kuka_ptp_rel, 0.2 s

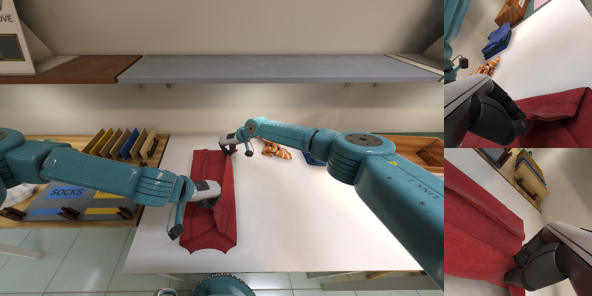R joints 84 14 -97 54 102 -36 -39, 627 -26 824, 14 -2 -99, 37 93 3, 0, tips 16 37 125, 22 49 125, 5 47 126. L joints 92 38 -108 133 40 -52 55, 357 38 877, 0 0 -100, -55 83 0, 0, tips 15 -43 122, 16 -57 125, 4 -54 123. Torso joints 282. Base. Head 0 46. Camera 159 0 1338, 70 0 -72, 0 -100 0

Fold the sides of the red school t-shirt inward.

R: PTP_REL {A1 0.52, A2 -1.51, A3 -1.46, A4 -0.61, A5 -1.90, A6 0.44, A7 2.81}
L: PTP_REL {A1 -1.65, A2 2.92, A3 -1.70, A4 -0.51, A5 -2.08, A6 3.11, A7 -2.48}
